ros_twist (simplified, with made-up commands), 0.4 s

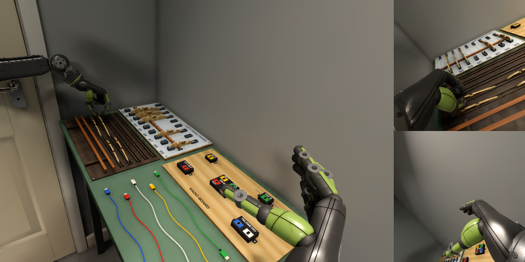R 416 -275 288, 19 98 7, 94 -20 26, 96, tips 15 -12 123, 21 106 124, 4 106 125, -13 107 122, -28 104 102. L 431 496 49, 0 -27 -96, -100 2 -1, 12, tips 15 -33 124, 24 -60 125, 7 -60 125, -10 -40 66, -21 -39 59. Base. Camera 174 -407 484, 57 67 -49, 79 -61 9

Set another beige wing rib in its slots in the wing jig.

right_twist: {linear: {x: 0.000, y: 0.000, z: 0.000}, angular: {x: 0.00, y: 0.00, z: 0.00}}
right_gripper: {position: 0.096}
right_thumb: {thumb_x: 0.000, thumb_y: 0.000, thumb_z: 0.000}
right_index: {index_x: 0.000, index_y: 0.000, index_z: 0.000}
right_middle: {middle_x: 0.000, middle_y: 0.000, middle_z: 0.000}
right_ring: {ring_x: 0.000, ring_y: 0.000, ring_z: 0.000}
right_little: {little_x: 0.000, little_y: 0.000, little_z: 0.000}
left_twist: {linear: {x: -0.001, y: -0.001, z: -0.045}, angular: {x: -0.01, y: 0.03, z: -0.02}}
left_gripper: {position: 0.012}
left_thumb: {thumb_x: 0.000, thumb_y: 0.000, thumb_z: 0.000}
left_index: {index_x: 0.000, index_y: 0.000, index_z: 0.000}
left_middle: {middle_x: 0.000, middle_y: 0.000, middle_z: 0.000}
left_ring: {ring_x: 0.000, ring_y: 0.000, ring_z: 0.000}
left_little: {little_x: 0.000, little_y: 0.000, little_z: 0.000}
cmd_vel: {linear: {x: 0.000, y: 0.000}, angular: {z: 0.000}}
